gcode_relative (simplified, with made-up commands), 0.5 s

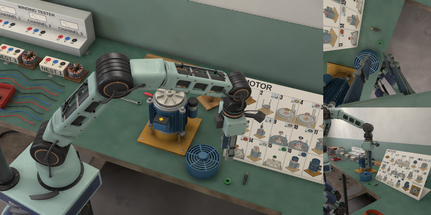R 346 -437 166, 0 1 -100, -77 -63 0, 37. Camera -557 -752 1358, 58 36 -73, 51 -86 -2

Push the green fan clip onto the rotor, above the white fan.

G91 G1 X-5.5 Y-16.1 Z-102.4 A0.3 B-0.2 C-0.8 S37.5
